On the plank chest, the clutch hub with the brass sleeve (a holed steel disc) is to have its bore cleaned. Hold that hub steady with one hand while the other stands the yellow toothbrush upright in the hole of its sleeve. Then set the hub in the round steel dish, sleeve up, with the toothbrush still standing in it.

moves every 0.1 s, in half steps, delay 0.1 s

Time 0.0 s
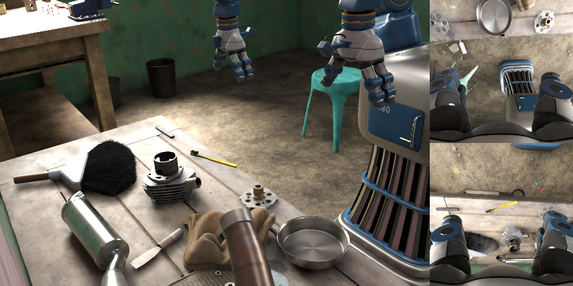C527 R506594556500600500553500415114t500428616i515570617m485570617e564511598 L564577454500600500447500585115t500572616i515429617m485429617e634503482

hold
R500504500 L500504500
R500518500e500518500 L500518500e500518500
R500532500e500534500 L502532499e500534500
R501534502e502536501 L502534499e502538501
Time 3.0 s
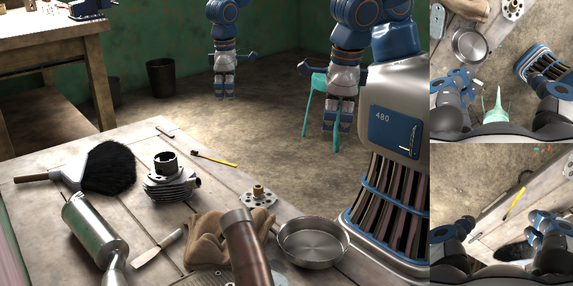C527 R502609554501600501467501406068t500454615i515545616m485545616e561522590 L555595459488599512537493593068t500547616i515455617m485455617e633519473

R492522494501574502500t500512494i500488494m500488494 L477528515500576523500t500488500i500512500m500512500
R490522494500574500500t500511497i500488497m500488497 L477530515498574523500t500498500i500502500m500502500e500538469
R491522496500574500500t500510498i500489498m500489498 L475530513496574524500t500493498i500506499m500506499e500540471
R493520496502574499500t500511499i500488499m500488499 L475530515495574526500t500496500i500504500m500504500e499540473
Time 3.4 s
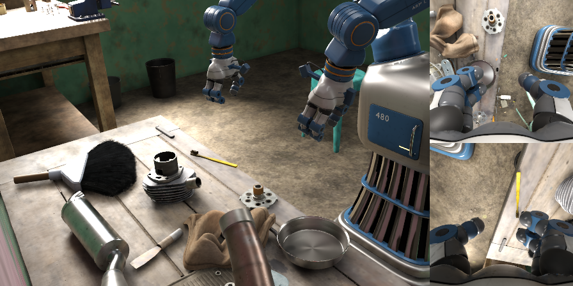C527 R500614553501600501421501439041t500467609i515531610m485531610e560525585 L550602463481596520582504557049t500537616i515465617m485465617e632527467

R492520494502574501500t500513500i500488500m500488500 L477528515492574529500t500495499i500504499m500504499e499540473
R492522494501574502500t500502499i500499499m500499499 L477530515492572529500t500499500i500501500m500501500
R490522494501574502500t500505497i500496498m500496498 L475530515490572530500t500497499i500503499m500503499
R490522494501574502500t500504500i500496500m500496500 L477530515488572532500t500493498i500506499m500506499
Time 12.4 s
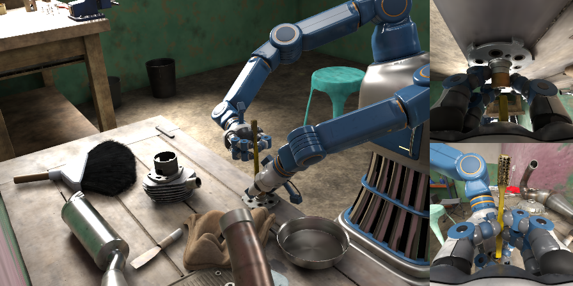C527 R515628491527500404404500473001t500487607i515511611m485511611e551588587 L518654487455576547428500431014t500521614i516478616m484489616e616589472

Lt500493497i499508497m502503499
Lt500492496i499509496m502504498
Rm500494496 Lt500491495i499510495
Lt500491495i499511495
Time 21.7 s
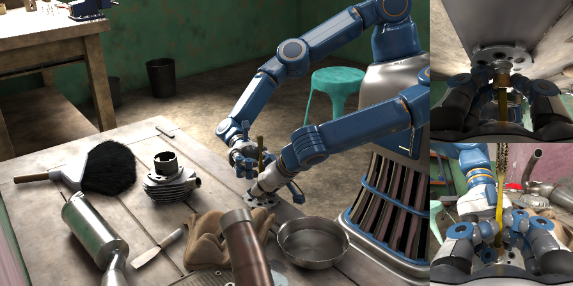C527 R517639489527500404404500473004t500485608i515512610m485512610e555598581 L520653486455576547428500431016t500523615i516483617m484485616e617588470

Rt500493500i500508500m500508500
hold
Rt500497500
R500498500
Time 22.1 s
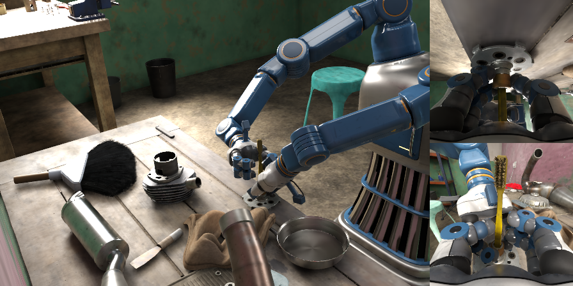C527 R517639489527500404404500473017t500479608i515519609m485519609e555598581 L520653486455576547428500431016t500523615i516483617m484485616e617588470

Rm500501500
hold
hold
R502492499 Lm505506497
R504484499
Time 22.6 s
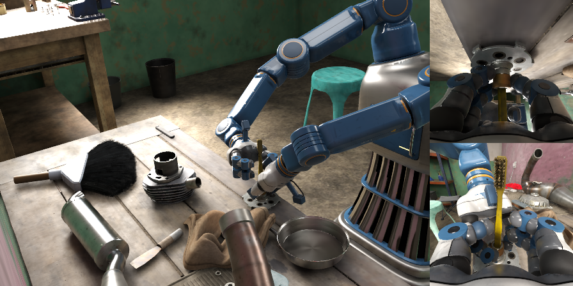C527 R517639489527500404404500473019t500478608i515520610m485520610e555597581 L520653486455576547428500431016t500523615i516483617m484485616e617588470

R504478499
R504478499
R504484499
hold
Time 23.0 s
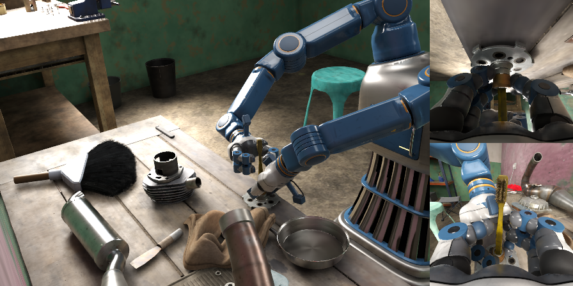C527 R518635488527500404404500473019t500478608i515520610m485520610e553594584 L520653486455576547428500431016t500523615i516483617m485485617e617588470

hold
Rt500503500i500497500m500497500
Rt500502499i500498499m500499499
Rt500502500i500497500m500498500
Rt500502499i500498499m500498499
Rt500503498i500497499m500497499 Li493512493
Rt500505500i500495500m500496500
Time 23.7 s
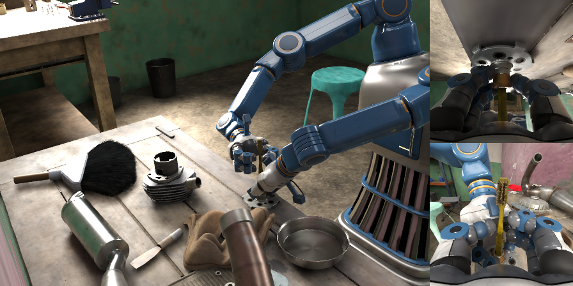C527 R518635488527500404404500473014t500481607i515517609m485518609e553594584 L520653486455576547428500431016t500523615i516483617m485485617e617588470

Rm500496500
Rt500504501i500495502m500496501
Rt500504500i500494502m500494502
Rt500505500i500493501m500494502
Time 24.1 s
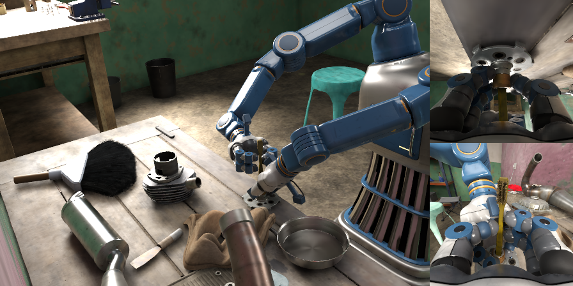C527 R518635488527500404404500473004t500486608i515512611m485513610e553594584 L520653486455576547428500431016t500523615i515483617m485485617e617588470

Rt500505500i500494500m500493501
Ri500495499
Rt500502498i500499498m500498498
Rt500504495i500498497m500497496
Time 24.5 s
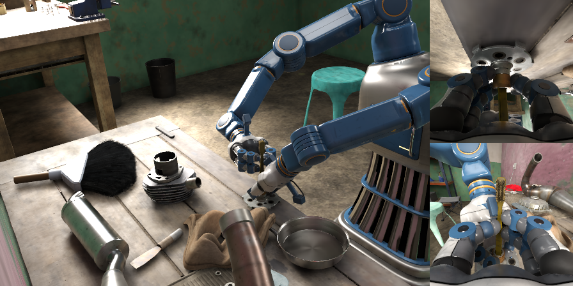C527 R518635488527500404404499473000t500487610i515509612m485510612e553593584 L520653486455576547428500431016t500523615i515483617m485485617e617588470

R500498500t500506493i500496496m500496495
R496494501t500506494m500496496 L501494502e505504496
R495490504t500506495m500495497 L500488500
R497482503m500495498 L502480499
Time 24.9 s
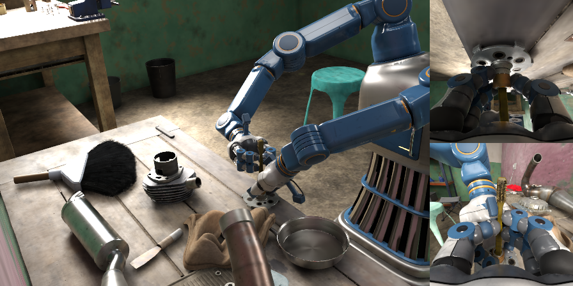C527 R518634489527500404404500473000t500487608i515510612m485510611e552593584 L520652486455576547428500431016t500523615i515483617m485485617e618589469

R499472502 L502472499
R501462502 L502462499
R500454500 L502452499
R501452496500500500500 L503450495
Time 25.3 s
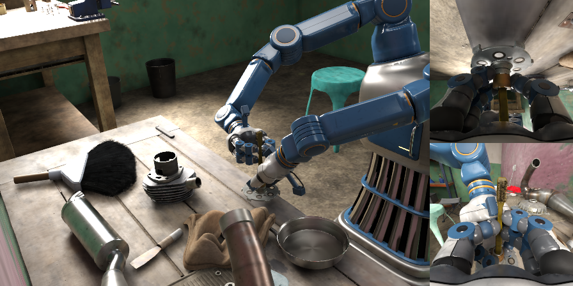C527 R517626489527500404404500473000t500487608i515510612m485510612e550587588 L520644486455576547428500431016t500523615i515483617m485485617e619583466

R505456488 L506454490
R509464481 L510464483
R512474476 L512472476
R508486483 L508484483
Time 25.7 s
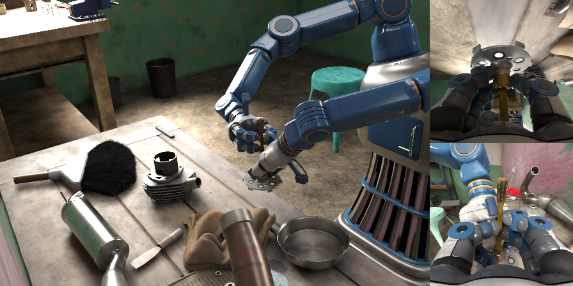C527 R519618485527500404404500473000t500487608i515510612m485510612e549581589 L521637482455576547428500431016t500523615i515483617m485485617e621579463

R503494495
hold
hold
R504500491 L506498490i495512493m504505497
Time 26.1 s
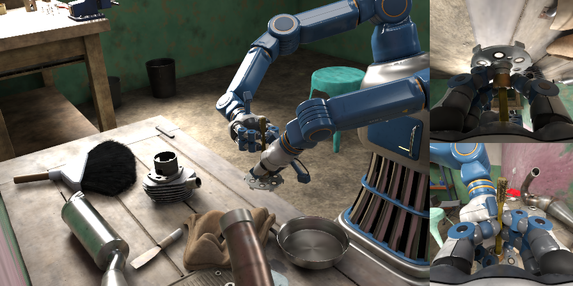C527 R519618484527500404404500473000t500487608i515510612m485510612e549581588 L522636481455576547428500431016t500523615i515483617m485485617e621578463

R509500479500502500500 L511498478500498500500
R516498462500504500500 L518498462500494500500
R525498447500504500500 L525498447499492502500
R531500433500506500500 L531500433501490502500
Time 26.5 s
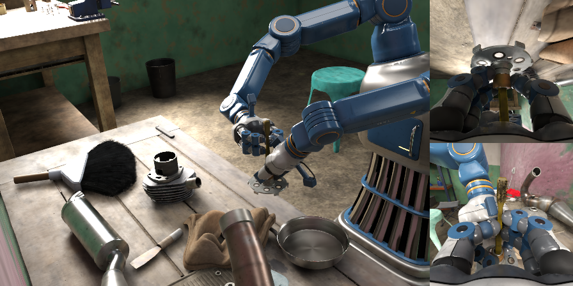C527 R523618476525500403403500475000t500487608i515510612m485510612e550582584 L525636473453576545430500428016t500523615i515483617m485485617e625578460

R533500424498508501500 L535500424500490500500
R534498422498508501500 L536498419500490500500
R536500419501508502500 L536498421500488500500e530508479
R536500419501508502500 L536500421500488500500
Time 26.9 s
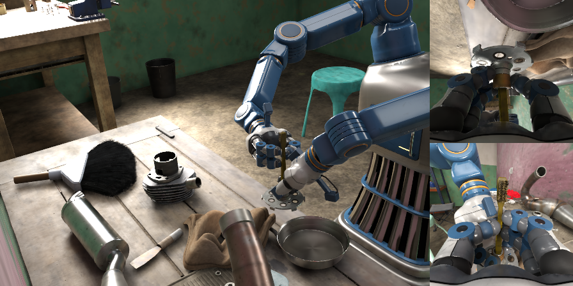C527 R530618458520500402402500480000t500487608i515510612m485510612e553585573 L533636456450576541437500423016t500523615i515483617m485485617e632579455

R534500422500508500500 L534500422501488502500
R532500427500506500500t500506496i501494497m500495496 L533498426500490500500
R529498434500506500500 L531498431498492501500
R525498447500506500500 L524498445498492501500
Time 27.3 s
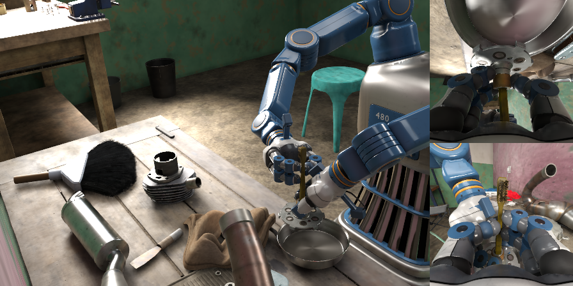C527 R537618442516500401401500484000t500487608i515510612m485510612e560588560 L539637439447576537443500418016t500523615i515483617m485485617e636580453

R516500462498504501500 L518498462500494500500
R509500481 L509498481
L503498495
hold
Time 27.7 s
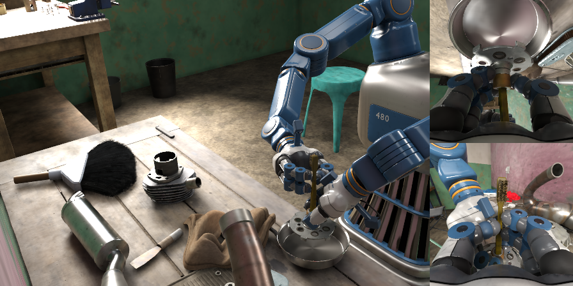C527 R540618437514500401401500486000t500487608i515509613m485510612e563589555 L542637434446576536445501417016t500523615i515483617m485485617e637580452

hold
R501510498 L503508497
R503522497 L505520496i496512493m503505497
R504534499 L506534498
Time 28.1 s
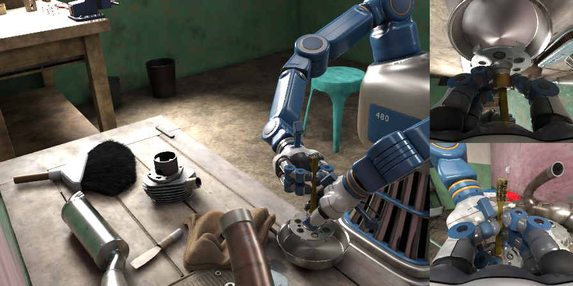C527 R540621436514500401401500486000t500487608i515509613m485510612e564591554 L542639433446576536445500417016t500523615i515483617m485485617e636581453

R502542499 L504540499
R502538499 L502538499
R502530499501502502500 L502530499
R500520500 L500520500
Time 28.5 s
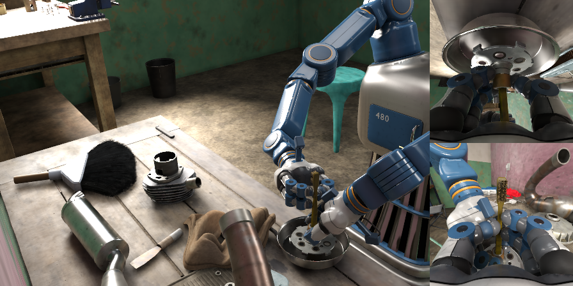C527 R540629436514500401401500486000t500487608i515509613m485510612e569596550 L543648433446576536445501417016t500523615i515483617m485485617e634586455

R500514500t500505497i500496497m500496497 L500512500
Rt500502499i500499499m500499499
Rt500499500i500501500m500501499 L502500499
Rt500498500i500502500m500503499 L502498499
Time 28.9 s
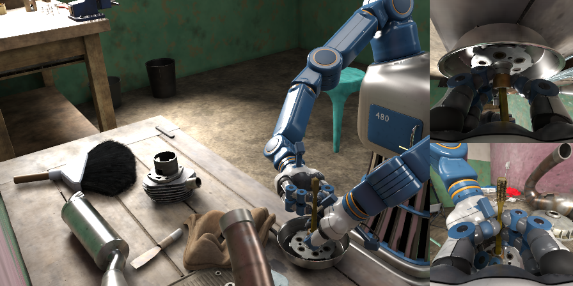C527 R540631436513500401401500487000t500487609i515509613m485510612e571598549 L542650433446576536445500417016t500523615i515483616m485485617e633587456

Rt500497500i500503499m500505499
Rt500497500i500504498m500504499
Rt500494500i500509499m500507499
Rt500493499i500510499m500508499
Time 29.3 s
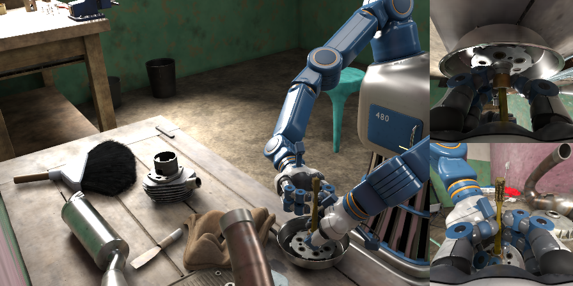C527 R540631436513500401401500487007t500483608i515513611m485514610e571598549 L543650433446576536445500417016t500523615i515483616m485485617e633587456

Ri500508499
hold
Ri500502499
hold
hold
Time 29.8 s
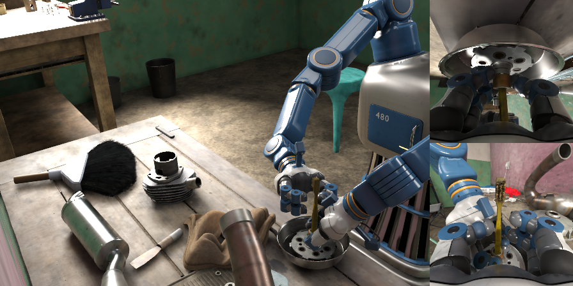C527 R540631436513500401401500487020t500478608i515520609m485520609e571598549 L543649433446576536445500417016t500523615i515483617m485485617e633587456

hold
R500498506t500498500i500502500m500502500 Lt500494498i498506497m501503499
R499498511 Lt500501500i500501500m500501500
R497498519i500502500 Li500499500m500499500
R497498526 Lt500502500i499498500m500498500
